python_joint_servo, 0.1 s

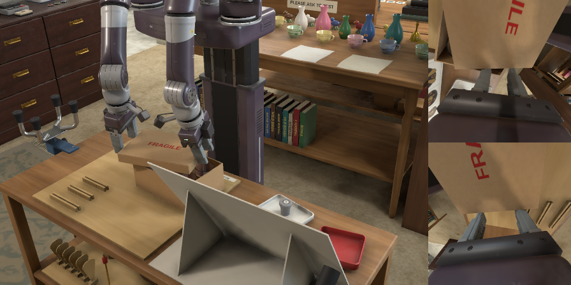R joints -33 67 21 60 -3 45 111, 435 40 132, -15 -14 -98, 95 24 -18, 64. L joints 13 69 1 100 -8 30 100, 365 276 135, -35 -1 -94, -90 -26 34, 36. Torso joints 883. Base. Camera 1219 1000 796, -68 -55 -49, -61 79 -5
right.servo_j([-0.569, 1.166, 0.363, 1.040, -0.056, 0.777, 1.932])
right.gripper.move(0.064)
left.servo_j([0.228, 1.198, 0.018, 1.748, -0.140, 0.531, 1.739])
left.gripper.move(0.036)
torso.move(0.883)
base.move(0.000, 0.000, 0.000)

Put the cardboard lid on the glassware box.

right.servo_j([-0.599, 1.154, 0.369, 1.050, -0.001, 0.763, 2.005])
left.servo_j([0.224, 1.214, 0.005, 1.706, -0.182, 0.552, 1.665])
